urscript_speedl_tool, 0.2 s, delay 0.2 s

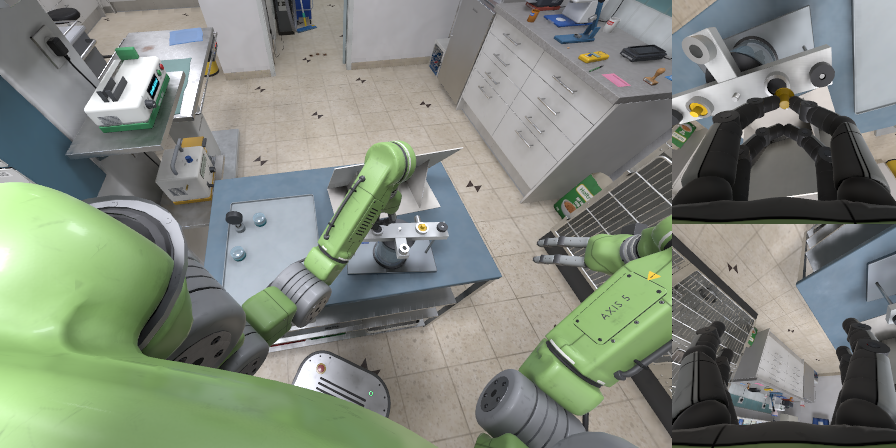R 503 482 216, 30 90 32, -89 15 42, 126, tips 18 -74 147, 18 74 147, -18 74 147, -18 -74 147. L 114 591 410, 6 98 21, -96 -1 28, 7, tips 18 12 146, 18 -11 146, -18 -6 145, -18 6 145. Base. Head 23 57. Camera 822, 0 84 54, 100 0 0

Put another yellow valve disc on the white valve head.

speedl(in_tool([0.000, 0.000, 0.000, 0.00, 0.00, 0.00]), a=5) # right
rq_move(0) # right
set_thumb([0.000, 0.000, 0.000]) # right
set_index([0.000, 0.000, 0.000]) # right
set_middle([0.000, 0.000, 0.000]) # right
set_ring([0.000, 0.000, 0.000]) # right
speedl(in_tool([0.007, -0.002, 0.007, 0.00, 0.00, 0.00]), a=5) # left
rq_move(255) # left
set_thumb([0.000, 0.000, 0.000]) # left
set_index([0.000, 0.000, 0.000]) # left
set_middle([0.000, 0.000, 0.000]) # left
set_ring([0.000, 0.000, 0.000]) # left
set_base([0.000, 0.000, 0.00])
set_head([0.00, 0.00])
